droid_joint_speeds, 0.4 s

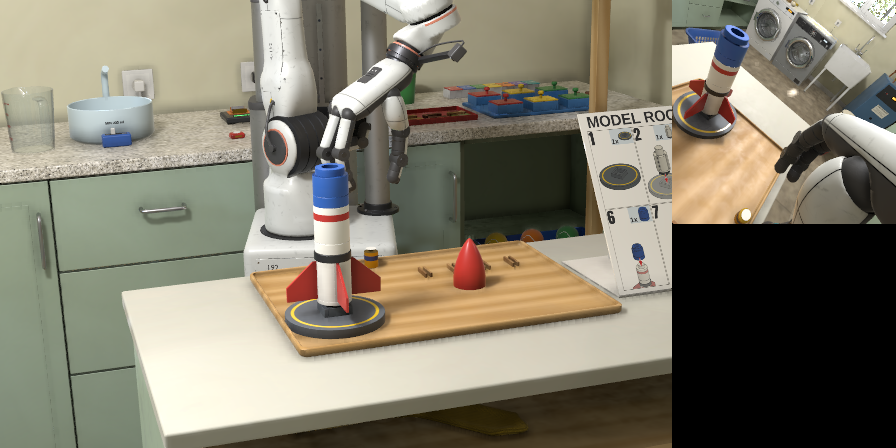R joints -43 -13 121 -68 103 83, 405 135 166, 2 1 -100, 42 -91 0, 64, tips 21 24 177, 34 109 178, 9 109 178, -14 57 94, -31 56 84. Torso joints 368. Base. Camera 2207 110 602, -96 -2 -28, -1 100 -3

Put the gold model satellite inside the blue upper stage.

[-0.01, 0.18, 0.30, 0.17, -0.50, 0.50, 0.53, 0.000, 0.000, 0.000, 0.000, 0.000, 0.000, 0.000, 0.000, 0.000, 0.000, 0.000, 0.000, 0.000, 0.000, 0.000, 0.000, 0.000, 0.000, 0.000]
